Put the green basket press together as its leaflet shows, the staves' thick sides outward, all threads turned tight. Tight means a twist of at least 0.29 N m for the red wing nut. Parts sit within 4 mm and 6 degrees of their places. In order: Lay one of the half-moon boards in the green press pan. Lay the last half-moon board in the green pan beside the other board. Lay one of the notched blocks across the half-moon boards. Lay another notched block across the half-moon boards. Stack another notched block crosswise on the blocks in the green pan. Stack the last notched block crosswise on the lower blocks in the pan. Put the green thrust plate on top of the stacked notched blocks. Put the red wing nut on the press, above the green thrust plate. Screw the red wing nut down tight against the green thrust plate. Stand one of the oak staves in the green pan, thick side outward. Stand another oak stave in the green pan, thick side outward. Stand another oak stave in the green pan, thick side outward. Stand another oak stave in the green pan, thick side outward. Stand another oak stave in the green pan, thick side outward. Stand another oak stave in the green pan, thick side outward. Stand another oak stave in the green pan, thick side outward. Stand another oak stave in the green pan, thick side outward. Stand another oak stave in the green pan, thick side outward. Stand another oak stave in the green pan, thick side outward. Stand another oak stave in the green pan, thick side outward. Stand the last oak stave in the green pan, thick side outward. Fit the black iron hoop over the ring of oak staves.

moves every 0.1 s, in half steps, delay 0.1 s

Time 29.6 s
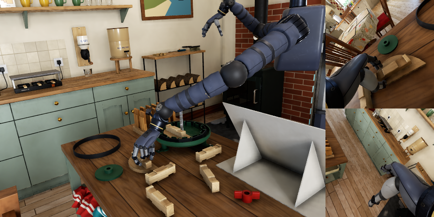C518 R578520676500600500411500545096t515488623i521606624m504606625r487607622l472604602e660520689 L468633483500600500583500556043t515482624i524424626m506424626r490460566l479460560e556547470

hold
hold
L500502500t500496501i500505500m500505500
Lt500489501i500513500m500512500
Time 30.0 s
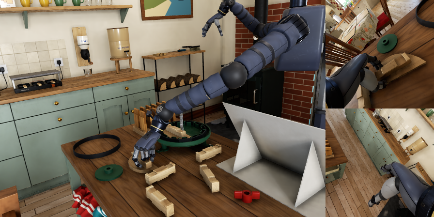C518 R578520676500600500411500545096t515488623i521606624m504606625r487607622l472604602e660520689 L468634483500600500583500556042t515482624i524425626m506425626r490460566l479460560e556547470

L500502500t500489501i500513500m500512500
Lt500488500i500509500m500512500
Lt500497499i500501499m500506499
Lt501492497i499506498m500503498
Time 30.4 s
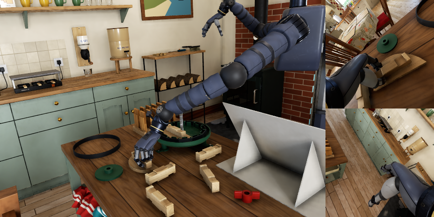C518 R578520676500600500411500545096t515488623i521606624m504606625r487607622l472604602e660520689 L468634483500600500583500556023t515473625i524435626m506436627r490460566l479460560e556547470

Lt502480493i498511496m499508495r500500497l500500498
Lt504468488i497516495m499513494
L500496500t504466486i497517494m499515493r500500497l501500497
L500474502500502500500i498518494r500500497
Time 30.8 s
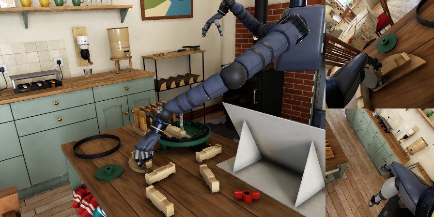C518 R578520676500600500411500545096t515488623i521606624m504606625r487607622l472604602e660520689 L468634483500600500583500556020t515471624i523436625m506436625r490460563l479460557e556547470

L503452504500504500500i498518494m500515493l501499498
L508446511500514500500r500500497l500500498
L514450520500526500500r500500497l500500498
L519452525502534500500
